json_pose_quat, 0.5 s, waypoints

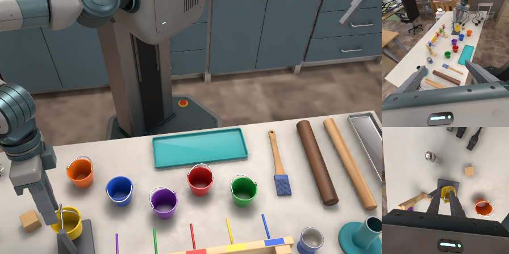R 380 -618 138, 25 -14 -96, -83 47 -29, 26. L 643 74 357, -6 -79 -61, -99 11 -4, 128. Camera 839 -663 881, -44 44 -79, 70 71 0
{"right": {"position": [0.380, -0.618, 0.138], "rotation": [0.074, -0.500, 0.854, -0.127], "gripper": 0.026}, "left": {"position": [0.643, 0.074, 0.357], "rotation": [0.318, 0.592, -0.674, 0.307], "gripper": 0.128}}

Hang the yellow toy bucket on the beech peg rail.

{"right": {"position": [0.381, -0.618, 0.134], "rotation": [0.074, -0.500, 0.854, -0.128], "gripper": 0.000}, "left": {"rotation": [0.318, 0.592, -0.674, 0.308]}}
